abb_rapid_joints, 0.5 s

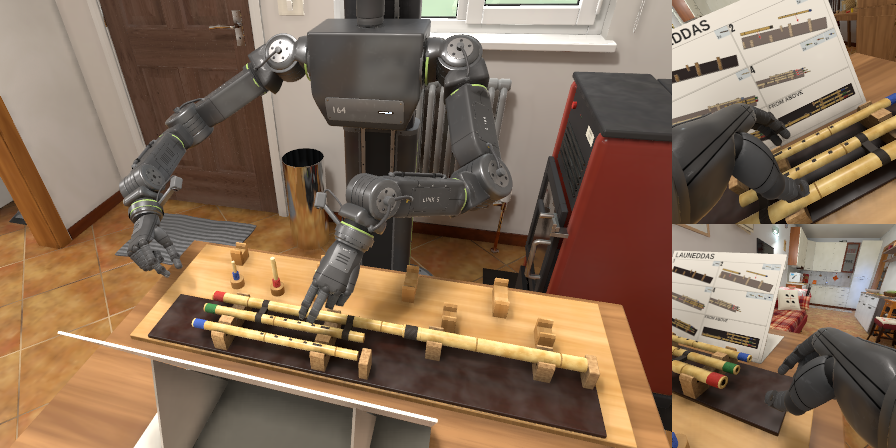R joints 34 55 -36 86 93 -32 8, 613 -273 97, 21 64 -74, 97 -1 26, 13, tips 13 21 105, 13 57 106, 5 36 62, -8 34 56, -18 33 50. L joints 53 18 -46 83 34 -66 50, 648 30 110, 6 -37 -93, -100 1 -6, 52, tips 12 -7 105, 20 -71 105, 5 -71 105, -8 -33 52, -18 -34 46. Torso joints 650. Base. Camera 1132 227 632, -78 -25 -57, -27 96 -4
T_ROB_R: MoveAbsJ [34.0,55.1,-36.3,86.3,92.9,-31.6,8.2], vmax, fine, tool0;
T_ROB_R: g_MoveTo 13.0;
T_ROB_R: Set_thumb [12.8,21.1,104.9];
T_ROB_R: Set_index [13.0,57.2,105.6];
T_ROB_R: Set_middle [4.7,36.2,61.9];
T_ROB_R: Set_ring [-8.2,33.6,55.8];
T_ROB_R: Set_little [-17.7,33.2,49.6];
T_ROB_L: MoveAbsJ [52.6,17.8,-46.1,82.6,34.1,-66.4,49.8], vmax, fine, tool0;
T_ROB_L: g_MoveTo 52.0;
T_ROB_L: Set_thumb [12.4,-6.7,104.6];
T_ROB_L: Set_index [20.4,-71.2,105.4];
T_ROB_L: Set_middle [5.0,-71.3,105.3];
T_ROB_L: Set_ring [-8.2,-33.5,51.9];
T_ROB_L: Set_little [-18.3,-33.6,46.2];
Set_torso [649.6];
Set_base [0.0,0.0,0.0];

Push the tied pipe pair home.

T_ROB_R: MoveAbsJ [33.7,55.0,-36.3,86.4,92.9,-31.3,8.1], vmax, fine, tool0;
T_ROB_R: Set_index [12.8,57.3,105.6];
T_ROB_R: Set_middle [4.6,36.2,61.8];
T_ROB_R: Set_ring [-9.1,33.6,55.3];
T_ROB_R: Set_little [-17.4,33.2,49.6];
T_ROB_L: MoveAbsJ [51.7,31.2,-40.1,76.6,50.0,-56.9,31.6], vmax, fine, tool0;
T_ROB_L: Set_thumb [12.4,-7.3,104.6];
T_ROB_L: Set_index [19.6,-71.2,105.4];
T_ROB_L: Set_middle [5.0,-70.7,105.3];
T_ROB_L: Set_ring [-8.1,-33.6,55.1];
T_ROB_L: Set_little [-17.6,-32.7,50.0];
Set_torso [650.7];
Set_base [0.0,-0.1,0.0];
